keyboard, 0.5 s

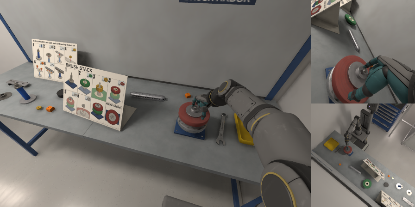R 195 453 439, 0 100 0, -30 -1 96, 49, tips 12 -2 104, 13 83 105, 5 36 62. Base. Head 16 43. Camera 625, 0 68 73, 100 0 0

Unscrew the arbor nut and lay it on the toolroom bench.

> d10 f1 s19 x2 index 0 -2 0
